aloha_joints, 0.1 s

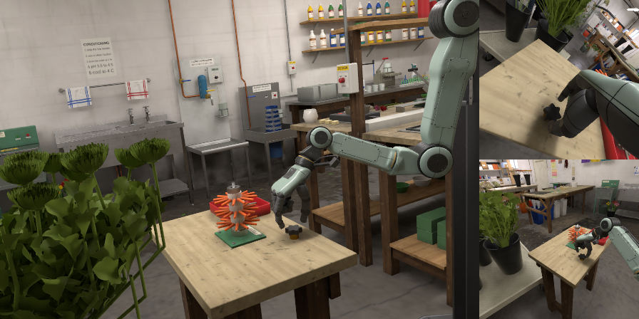R joints 33 5 108 15 -79 -23, 542 -219 58, 0 0 -100, 99 -14 0, 34, tips 19 20 148, 20 93 150, 8 52 89, -13 48 80. Torso joints 674. Camera 1179 721 508, -45 -87 -21, -87 48 -12
[0.578, 0.090, 1.890, 0.260, -1.382, -0.407, 0.29, 0.019, 0.020, 0.148, 0.020, 0.093, 0.150, 0.008, 0.052, 0.089, -0.013, 0.048, 0.080, 0.674]

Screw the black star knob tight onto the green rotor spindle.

[0.584, 0.088, 1.870, 0.274, -1.368, -0.433, 0.29, 0.019, 0.019, 0.148, 0.020, 0.093, 0.150, 0.008, 0.052, 0.089, -0.013, 0.048, 0.080, 0.674]
